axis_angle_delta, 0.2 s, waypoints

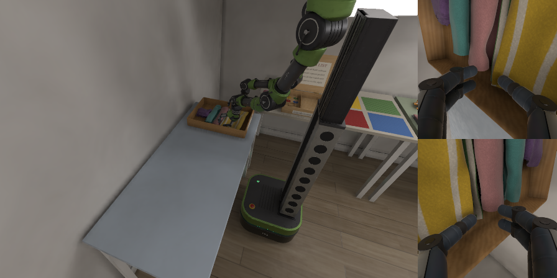R 508 -334 863, 68 0 -73, 73 0 68, 30, tips 0 -24 145, 12 23 146, -12 23 146. L 508 -87 863, 68 0 -73, -73 0 -68, 30, tips 0 24 145, 12 -23 147, -12 -23 146. Base. Camera 168 1074 1760, 27 -70 -66, -93 -36 0

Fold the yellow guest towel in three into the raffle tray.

right position: 0.0 0.0 0.6; gripper: 3.1; thumb: 0.0 0.0 0.0; index: 0.0 0.1 0.0; middle: 0.0 0.0 0.0
left position: 0.0 0.0 0.5; gripper: 3.0; thumb: 0.0 0.0 0.0; index: 0.0 0.0 0.0; middle: 0.0 -0.1 0.0
base: 0.0 0.0 0.0
